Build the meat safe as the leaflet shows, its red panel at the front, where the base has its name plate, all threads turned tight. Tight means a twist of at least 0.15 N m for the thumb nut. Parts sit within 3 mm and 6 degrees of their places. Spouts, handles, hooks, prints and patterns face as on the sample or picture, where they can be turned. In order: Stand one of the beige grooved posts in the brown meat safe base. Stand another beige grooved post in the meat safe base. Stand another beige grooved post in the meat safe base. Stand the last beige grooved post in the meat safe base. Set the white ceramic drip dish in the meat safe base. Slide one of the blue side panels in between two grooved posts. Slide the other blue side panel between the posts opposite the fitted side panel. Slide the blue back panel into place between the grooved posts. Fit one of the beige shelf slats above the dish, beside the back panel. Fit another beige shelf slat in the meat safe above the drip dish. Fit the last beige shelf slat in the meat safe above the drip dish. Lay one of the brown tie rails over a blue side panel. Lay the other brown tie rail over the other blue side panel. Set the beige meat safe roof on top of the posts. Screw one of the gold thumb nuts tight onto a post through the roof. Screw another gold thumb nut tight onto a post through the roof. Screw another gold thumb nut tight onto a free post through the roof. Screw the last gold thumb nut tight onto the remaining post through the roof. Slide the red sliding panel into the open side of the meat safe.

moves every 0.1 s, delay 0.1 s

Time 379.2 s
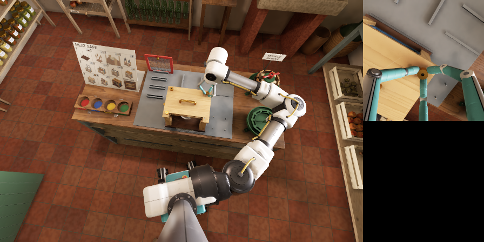C569 R538717377500600500599500488016t500484698i512507699m488507699e611658323

R498499499500472500500t500499500i501500500m499500500
R499499499500450500500i501500500m499500500e501498499
R499499499499433500500t500498500i501500500m499501500
R499498499500425500500t500498500i501500500m499501500
R499498499500422500500t500496500i503502500m497503500
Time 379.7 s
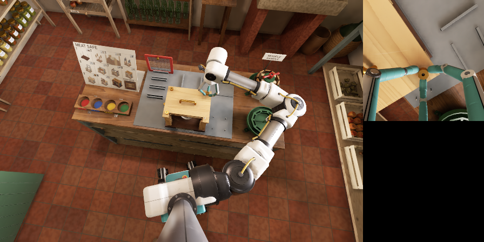C569 R538717377500600500592500540021t500482698i514508700m486508699e611658324

R499498499500421500500t500498500e501499499
R499499499500420500500i504502500m497502500
R498499499500420500500t500499501i503502500m497501500
R498499499499420500500i503501500m498501500
R498499499499420500500t500498501
